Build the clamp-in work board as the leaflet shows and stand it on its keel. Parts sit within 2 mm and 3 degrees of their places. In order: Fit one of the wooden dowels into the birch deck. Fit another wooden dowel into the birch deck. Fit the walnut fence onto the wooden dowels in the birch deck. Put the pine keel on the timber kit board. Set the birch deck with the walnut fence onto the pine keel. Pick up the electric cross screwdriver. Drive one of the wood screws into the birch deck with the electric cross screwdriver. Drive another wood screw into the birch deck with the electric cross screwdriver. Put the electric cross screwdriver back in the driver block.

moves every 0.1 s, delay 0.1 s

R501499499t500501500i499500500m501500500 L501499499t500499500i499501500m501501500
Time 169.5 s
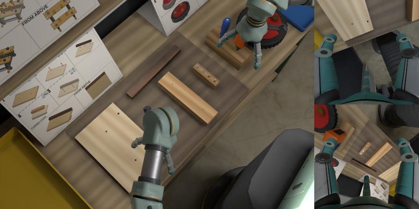C568 R570759408500600500442500418142t500418647i571541647m429541647e635719423 L500773324500600500558500581142t500582647i571459647m429459647e495721254

R505499502t500505500i496498500m504498500 L507503500t500491500i492505500m508505500
R510498507 L516509503t500488500i490506500m510506500
R519498515t500504500i496498500m504498500 L529517507t500489500i490505500m510505500
R527498522t500503500i497498500m503498500 L541524511t500492500i491505500m509505500
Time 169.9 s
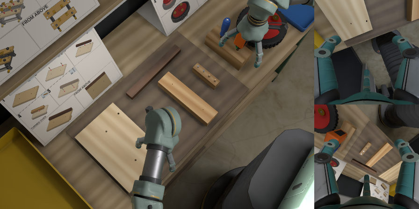C568 R571759409500600500442500418138t500423647i567539647m433539647e637719424 L502775325500600500558500582127t500572647i562464647m438464647e495722255

R533498528t500503500i497498500m503498500 L549529513t500494500i490506500m510506500
R537497531t500503500i497498500m503498500 L553533513t500495500i490506500m509506500
R537497531t500503500i497498500m503498500 L554533514t500495500i491506500m509506500
R536497530t500503500i497498500m503498500 L554533514t500493500i490506500m510505500
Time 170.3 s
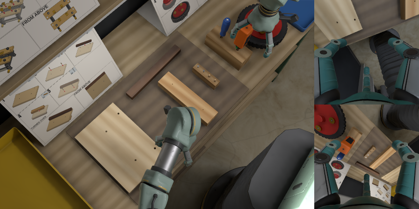C568 R582758419500600500442500418128t500428647i562536647m438536647e650720424 L519786330500600500558501581102t500563647i549472647m450472647e495730264

R532498526t500503500i497498500m503498500 L549530512t500492500i490506500m510505500
R526498521501500500500t500503500i497498500m503498500 L540525509t500492500i490506500m510505500
R517498514t500503500i497498500m503498500 L528517505t500492500i490506500m510506500
Rt500503500i497498500m503498500 L516509502t500492500i489506500m510506500
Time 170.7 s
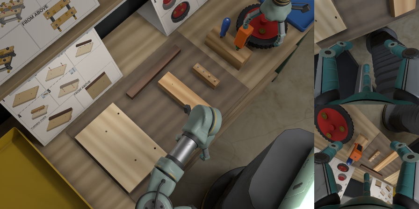C568 R591758426500600500442500418120t500431647i559534647m441534647e657721424 L531794333500600500558501581080t500554647i539478647m461477647e496735272

Rt500503500i497498500m503498500 Lt500492500i489506500m511506500
R501498499t500503500i497498500m503498500 Lt500489500i489506500m511506500
Rt500503500i497498500m503498500 Lt500488500i489506500m511507500
Rt500503500i497498500m503498500 Lt500487500i489506500m511507500
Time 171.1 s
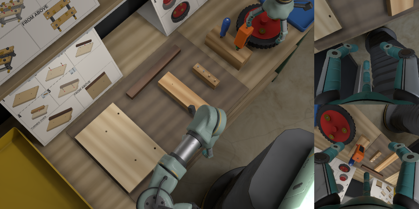C568 R592758428500600500442500418112t500435647i555532647m445532647e659721424 L534796334500600500558500582053t500542647i526485647m473484647e497738275

Rt500503500i497498500m503498500 Lt500487500i495503500m507504500
Rt500503500i497498500m503498500 Lt500487499i494503499m506503499
R501498498t500503500i497498500m503498500 Lt500487499
R501497497t500503500i496498500m504498500 L500498497t500493497i489507495m511506495
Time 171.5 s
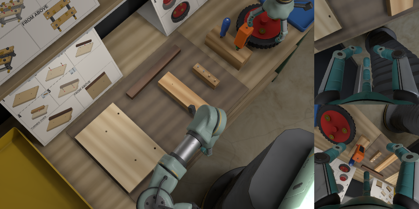C568 R592758428500600500442500419104t500439647i552529647m448529647e659721424 L534796334500600500558500581028t500525647i518490647m483490647e497738275

R501497496t500503500 Lt500499500i499501500m501501500
Rt500503500i496498500m504498500 Lt500495498i494504497m506504497
Rt500503500i496498500m504498500 Lt500479490i478513484m522513484
Rt500503500i496498500m504498500 Lt500498502i503498502m497498502
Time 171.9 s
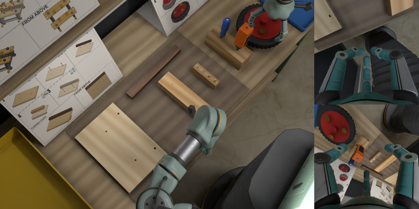C568 R592758427500600500442500418096t500442647i548527647m452527647e659721424 L534795334500600500558500581012t500518645i510494644m489494644e497737274

Rt500503500i496498500m504498500 Lt500496499i493503497m507504497
Rt500503500i496498500m504498500 Lt500507504i509493505m491493505
Rt500503500i496498500m504498500
Rt500504500i496498500m504498500
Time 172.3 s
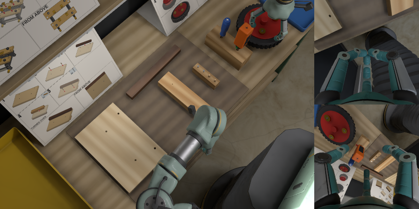C568 R592758427500600500442500419086t500446647i543525647m457525647e659721424 L534795334500600500558500581008t500514645i509495644m491495644e497737274

Rt500504500i496498500m504498500 Lt500502501 B506502496
Rt500504500i496497500m504497500 Li502499501m498499501 B517505488
Rt500505500i496497500m504497500 B530508480
Rt500505500i495497500m504497500 B539509475
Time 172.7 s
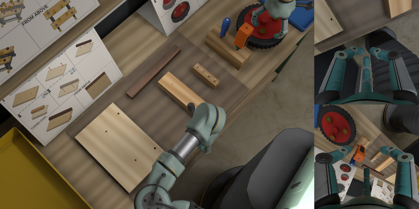C568 R592757429499600500440500420076t500451647i539522647m461522647e658721424 L532795337499600500560500580019t500518646i515491646m485491646e494737277

Rt500505500i495498500m505497500 B544511472
Rt500505500i495497500m505498500 B546511470
Rt500505500i495497500m505497500 B544511471
R505496496t500505500i495497500m505497500 B537509476
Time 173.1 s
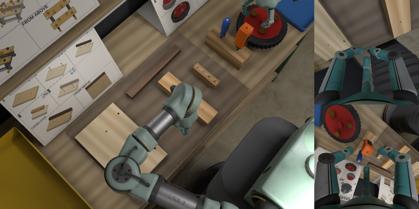C568 R584758440501600500434500425064t500457647i533519647m467519647e652721428 L517796353501600500566500575020t500518646i515491647m484491647e476738295

Rt500506500i495497500m505497500 B526507482
Rt500506500i495497500m505497500 B515504490
Rt500506500i495497500m505497500
Rt500506500i495497500m505497500
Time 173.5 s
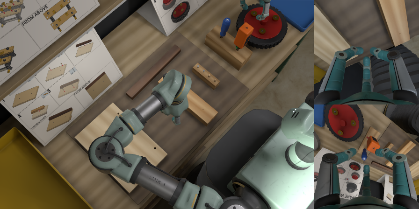C568 R582758445500600500430500428050t500465647i527516647m472516647e649721430 L511795361500600500570500572020t500518646i515491647m484491647e466737308

Rt500506500i495497500m505497500
Rt500506500i495497500m505497500
Rt500506500i495497500m505497500
Rt500506500i495497500m505497500
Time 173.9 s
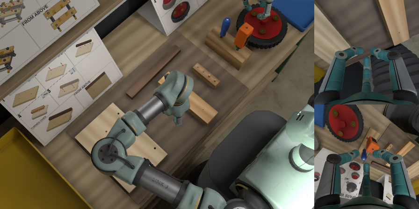C568 R583757444500600500430500428036t500472647i521512647m478512647e649721431 L512795360500600500570500572020t500518646i515491647m484491647e466737307

Rt500506500i495497500m505497500
Rt500506500i495497500m505497500
Rt500506500i495497500m506497500
Rt500506499i494497499m506497499
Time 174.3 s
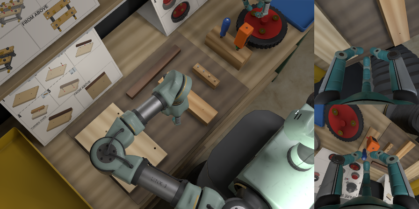C568 R583758444500600500430500428022t500480647i516509647m484509647e649721431 L511795360500600500569500572020t500518646i515491647m484491647e465737307

Rt500506499i494497499m506497499
Rt500505500i495497500m505497500
Rt500504500i496497500m504497500
Rt500504500i496497500m504497500
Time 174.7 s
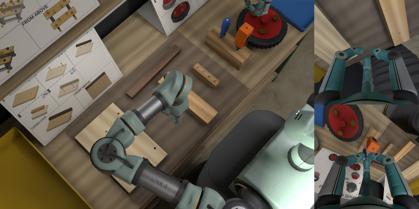C568 R583758444500600500430500428007t500487646i509506647m490506647e649721431 L511795361500600500570500572020t500518646i515491647m484491647e465737307

Rt500505500i495497500m505497500
L503500501
Rt500505500 L511502510
Rt500502499i496498498m504498498 L521506521
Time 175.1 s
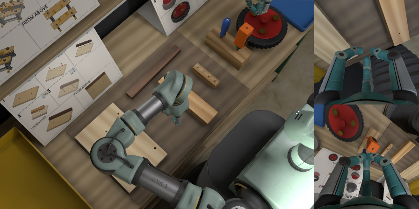C568 R583758444500600500430500428000t500491647i507503648m493503648e649721431 L512795361500600500570500572020t500518646i515491647m484491647e466737308

Rt500505498i492496496m508496496 L533510532
L541513541
L546515546
L548515547
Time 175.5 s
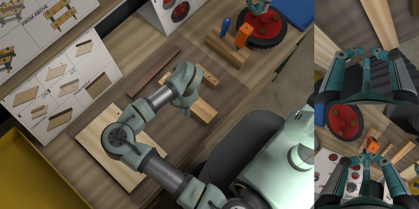C568 R583758444500600500430500428000t500492647i506503648m494503648e649721431 L522799371500600499570500572020t500518646i515491647m484491647e472739318

L548516547
L548516547e549514547
Ri493496496m507496496 L548516548e552515544
L548515548e556514542
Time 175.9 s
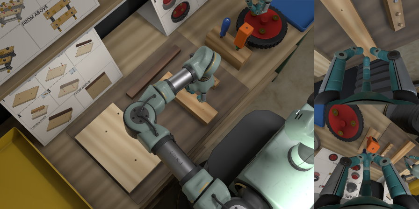C568 R583758444500600500430500428000t500492647i506503648m494503648e648721431 L538805389500600499569501572020t500518646i515491647m484491647e490744338

L547515547501499500500e558512538
Ri494496496m506496496 L543515542e556514532
L532518531e544513523
L520518519e530514514
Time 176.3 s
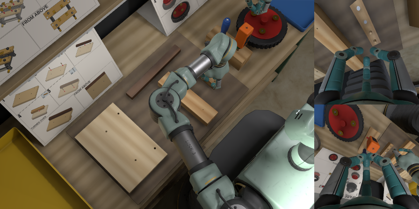C568 R583758445500600500431500428000t500492647i506503648m494503648e648720431 L552810403500600499569501572020t500518646i515491647m484491647e507748349

L510514509
hold
hold
hold
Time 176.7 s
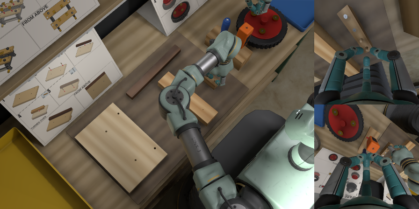C568 R583758444500600500430500428000t500492647i506503648m494503648e648720431 L554814406500600500569500573020t500518646i515491647m484491647e510750351

hold
L500505497
L499511496
L498515496
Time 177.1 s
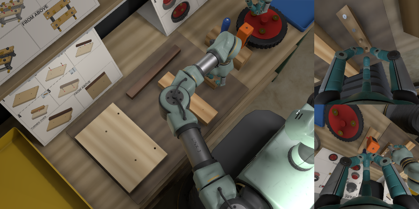C568 R583758444500600500430500428000t500492647i506503648m494503648e648720431 L555815406500600500569500572020t500518646i515491647m484491647e511750351

L498514497
Ri495497496 L499509498
Rm505497496
Rt500504498
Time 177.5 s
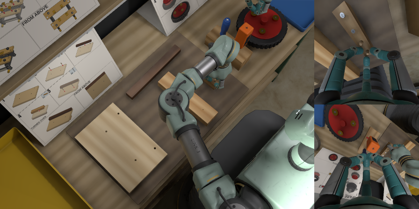C568 R583758444500600500430500428000t500492647i507503647m494503648e648720431 L554819405500600500569500573020t500518646i515491647m484491647e510753350

hold
hold
Rt500503498
Lt500495500i496502500m504502500
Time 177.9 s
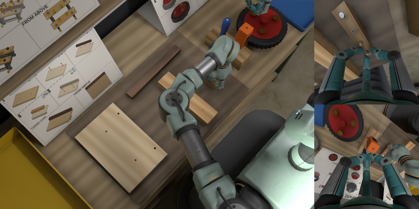C568 R583758444500600500430500428000t500492647i506503647m493503647e648720431 L554819405500600500569500573020t500518646i515491647m484491647e510754350

hold
Lt500495500i496503500m504503500
Lt500495500i496503500m504503500
Lt500495500i496503500m504503500
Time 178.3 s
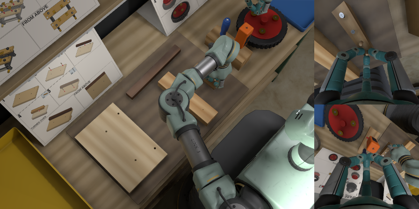C568 R583758444500600500430500428000t500492647i506503647m494503647e648720431 L554819405500600500569500573010t500512646i512493647m488493647e510754350

Lt500501500i495503500m505502500
Lt500501500i495503500m505502500
Lt500497499i498501499m502501499
Lt500490496i492504495m508505495
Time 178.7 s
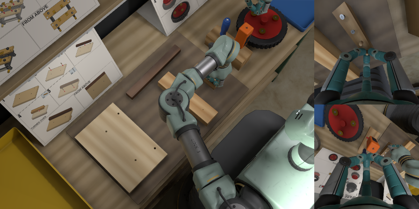C568 R583758444500600500430500428000t500492647i506503647m494503647e648720431 L554819405500600500569500573005t500513647i509495648m492495648e510753350

Lt500485492i486508490m513508490
Lt500484491i483510488m516511488
Lt500485492i484511489
L500499498i485511489
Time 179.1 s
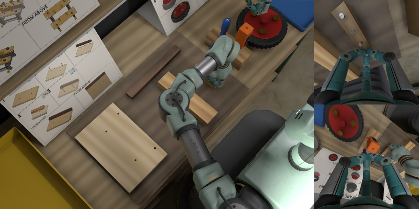C568 R583758444500600500430500428000t500492647i506503647m494503647e648720431 L554819405500600500569500572002t500510646i507495646m493495646e510754350

hold
hold
hold
hold
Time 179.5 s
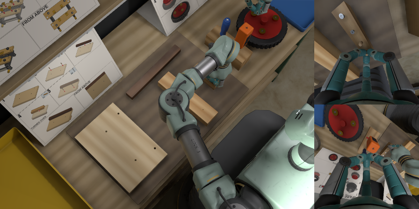C568 R583758444500600500430500428000t500492647i506503647m494503647e648720431 L554819405500600500569500573002t500510646i507495646m493495646e510754350

hold
L500497498
L500488498i485512489m514512489
L499478498
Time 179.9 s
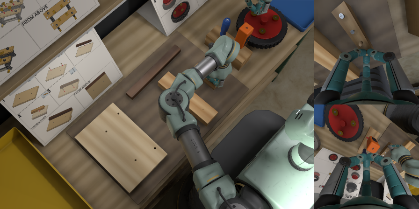C568 R583758444500600500430500428000t500492647i506503647m494503647e648720431 L554819405500600500569500573002t500510646i507495646m493495646e510754350

L497470498
L491469495
L476475490
L460483485
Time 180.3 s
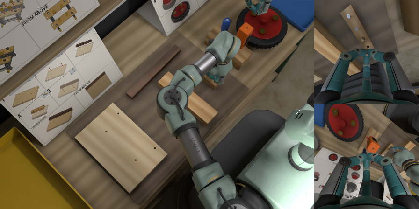C568 R583758444500600500430500428000t500492647i506503647m494503647e648720431 L553811405500600500569500572002t500510647i508495646m493496646e509749350

L446490481e459496477
L438495478
L435497476
L433499475
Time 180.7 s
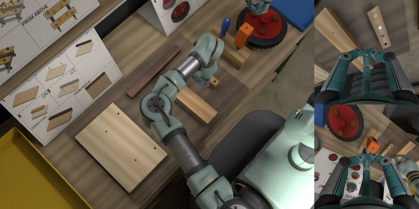C568 R583758444500600500430500428000t500492647i506503647m494503647e648720431 L536808399500600500569500573002t500510647i508495646m493496646e497746343

L433498475i486512489m514512489
L433499475
L433498475
L433499475
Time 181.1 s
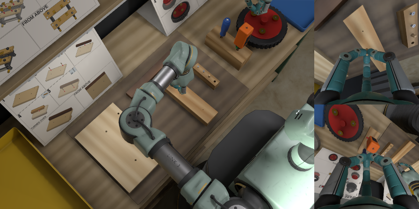C568 R583758444500600500430500428000t500492647i506503647m494503647e648720431 L515808392500600500569500572002t500510647i508496646m493496646e483744332

L433499475
Ri496496497 L432499476e474500464
L432498476
Rm504496497 L433498476
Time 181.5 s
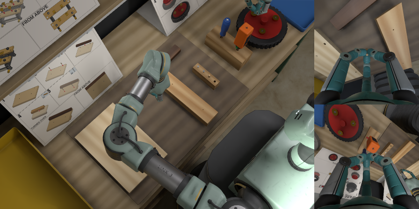C568 R583758444500600500430500428000t500492647i507503647m494503647e649720431 L494808385500600500569500572002t500510647i508496646m493496646e472743319

L433499475
L434500476i487512490m513512490
L437502477
L444507479
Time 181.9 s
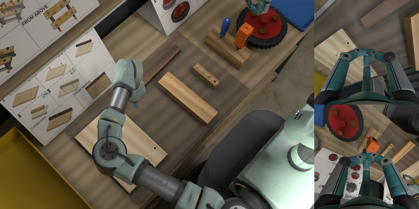C568 R583758444500600500430500428000t500492647i507503647m493503647e649721431 L471808377500600500569500572002t500510647i508496646m493497646e465742307

L458515484
L473523489
L487527494
Rm505497497 L494527496
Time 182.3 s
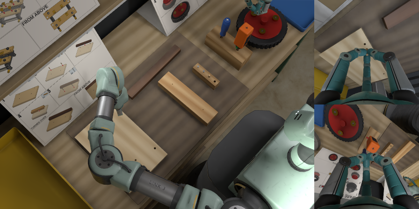C568 R583758444500600500430500428000t500492647i507503647m493503647e649721431 L460813373500600500569500572002t500510647i508496646m493497646e463744303

L498519497
L500510498
hold
hold
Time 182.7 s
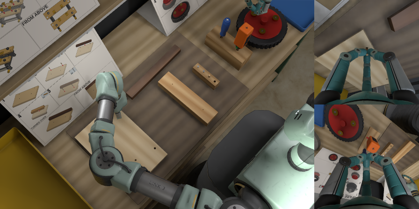C568 R583758444500600500430500428000t500492647i507503647m493503647e649721431 L459819373500600500569500573002t500510647i508496646m493497646e464748303

hold
hold
L500500499496500497500
L499501499492500495500t500484491i488511491
L499502499491500494500
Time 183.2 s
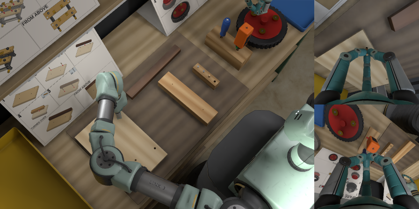C568 R583758444500600500430500428000t500492647i507503647m493503647e649721431 L459820373501600498569501572002t500510647i508496646m493497646e464748303

L500504499493500495500
L501506499
L501508498498500499500
Ri495497497
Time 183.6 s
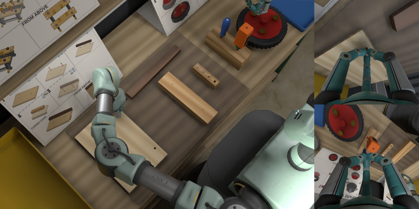C568 R583758445500600500430500428000t500492647i507503647m493503647e649721431 L459821373506599491569502572002t500510647i508496646m493497646e467748309

hold
hold
Lm511512491
hold
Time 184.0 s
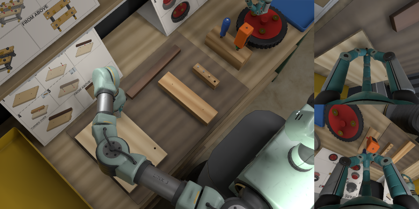C568 R583758444500600500430500428000t500492647i507503647m493503647e649721431 L459821373506599490569503572002t500510647i508496646m493497645e467749310

hold
L501501496
L500494497t500490495i485507490m517502491
L500488498m517502491
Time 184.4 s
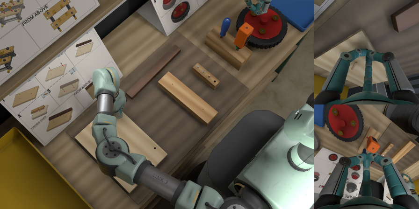C568 R583758444500600500430500428000t500492647i507503647m493503647e649721431 L459823373506599490569503572000t500506644i507498645m492503644e467749310

L501489498t500499502i498500501m504495502
Lt500499502
L500496499i497502501m506498501
Lt500496498i493504496m510501496
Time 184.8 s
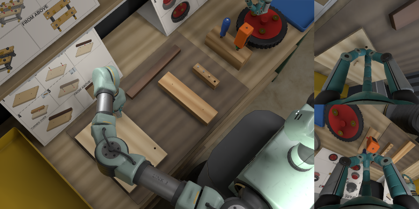C568 R583758444500600500430500428000t500492647i507503647m493503647e649721431 L459820372506599490569503572001t500506647i508495648m490498648e467748309

Lt500495498i493504496
hold
L500497497502499499500m508502496
L499492492506497498500t500501499i498501498m504500498
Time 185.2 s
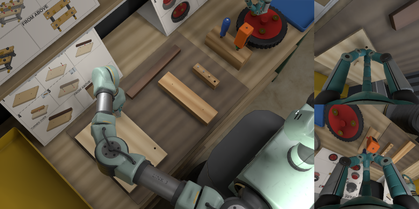C568 R583758444500600500430500428000t500492647i507503647m493503647e649721431 L459820373506599490569503572000t500505647i507495647m491497648e467747310

L497488485512493495500t500508499i504498499m498496498
L495490477520488491500t500511499i507496499m495494499
L494493470527484488500t500509500i506497500
L493497466531481486500
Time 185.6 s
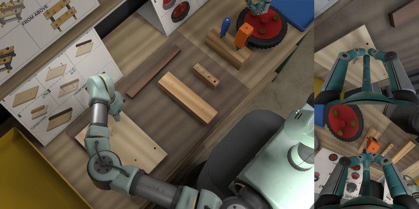C568 R583758445500600500430500428000t500492647i507503647m493503647e649721431 L458818369512599504563489577010t500514646i511493646m489493646e462748300

L492497464533480486500t500501500m498500500
L492498464534480485500
L492498465533480486500
L493500467532481487500
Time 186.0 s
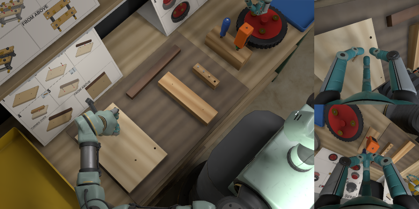C568 R583758444500600500430500428000t500492647i507503647m493503647e649721431 L456817360522588542542453578016t500516646i513492647m486492647e458759270

L494503471528483488500
L495508478520488492500
L496512486513492495500
hold
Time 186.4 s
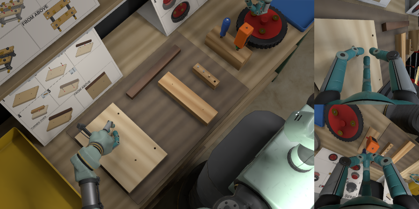C568 R583757444500600500430500428000t500492647i507503647m493503647e649721431 L454818352522570568522429566016t500516646i513492647m486492647e463769246

L500506497
hold
hold
hold
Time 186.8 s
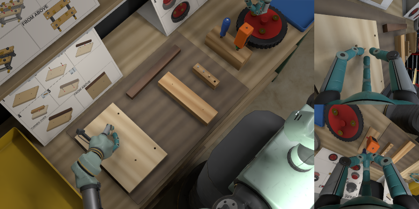C568 R583758444500600500430500428000t500492647i507503647m493503647e648721431 L454821351521567571519426564016t500516646i513492647m486492647e465771243

hold
hold
hold
L501498500
L502498500
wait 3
